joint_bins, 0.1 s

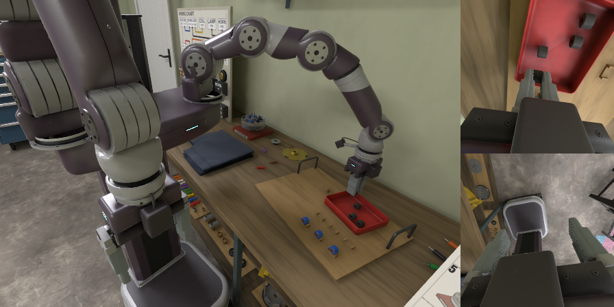R joints -3 14 26 114 0 25 3, 376 -170 236, 0 0 -100, 0 -100 0, 94. L joints 31 65 22 53 0 40 -51, 491 450 69, 0 0 -100, -34 -94 1, 14. Torso joints 796. Base. Camera 627 -252 555, -61 60 -51, 70 72 1

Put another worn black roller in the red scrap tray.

128 128 128 128 128 128 128 255 128 133 128 125 128 126 128 0 128 128 128 128
